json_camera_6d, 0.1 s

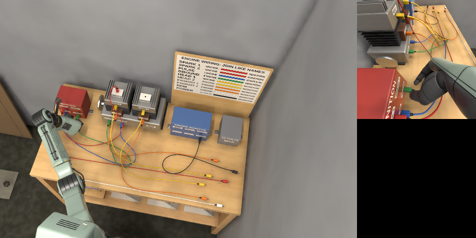R -539 2 1822, -16 -20 97, 80 55 25, 9, tips 20 37 149, 21 76 150, 8 52 89, -14 49 79. Base. Camera 1746, 6 -44 -90
{"arm": {"position": [-0.539, 0.002, 1.822], "rotation": [0.580, -0.811, -0.072, 0.799, 0.549, 0.246], "gripper": 0.009, "thumb": [0.020, 0.037, 0.149], "index": [0.021, 0.076, 0.150], "middle": [0.008, 0.052, 0.089], "ring": [-0.014, 0.049, 0.079]}, "base": [0.000, 0.000, 0.000]}

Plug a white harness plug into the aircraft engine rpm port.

{"arm": {"position": [-0.536, 0.012, 1.791], "rotation": [0.541, -0.838, -0.078, 0.821, 0.505, 0.266], "gripper": 0.009, "thumb": [0.020, 0.037, 0.149], "index": [0.020, 0.076, 0.150], "middle": [0.008, 0.053, 0.089], "ring": [-0.014, 0.049, 0.079]}, "base": [0.000, 0.000, 0.000]}
